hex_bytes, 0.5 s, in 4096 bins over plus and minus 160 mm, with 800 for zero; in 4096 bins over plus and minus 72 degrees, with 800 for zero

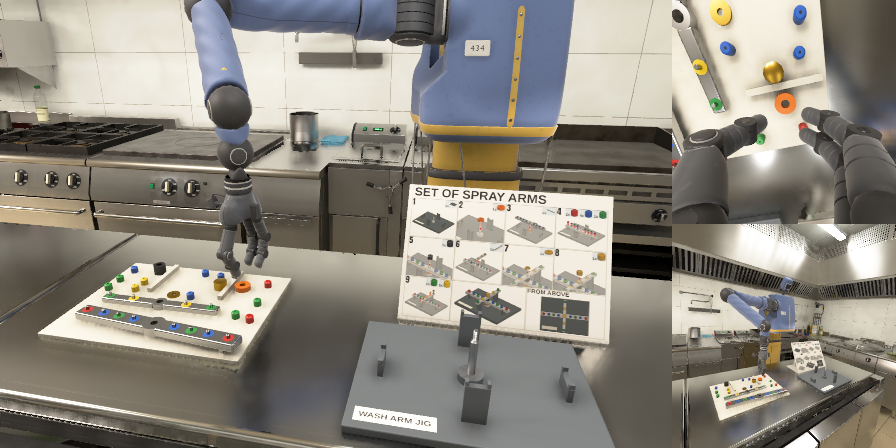R -215 483 1000, 0 100 1, 47 -1 88, 43, tips 0 -34 177, 15 32 178, -15 32 178. Base. Camera 565, 0 36 93, 100 0 0

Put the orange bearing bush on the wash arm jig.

8737E08B38007F67FCB60800800800800800800800800800800800800
